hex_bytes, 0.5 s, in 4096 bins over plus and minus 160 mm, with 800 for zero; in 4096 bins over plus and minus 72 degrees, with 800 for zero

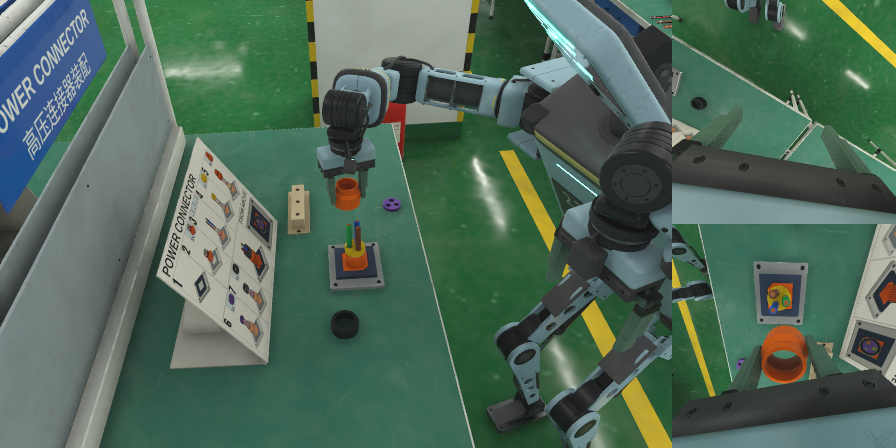R 0 724 916, 0 100 0, -95 1 -30, 57. L 293 524 431, 0 100 0, 38 0 -92, 110. Base. Camera 898, -2 66 75, 100 3 0

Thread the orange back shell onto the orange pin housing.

8558228138018077F78DC800800800800800800000800800800
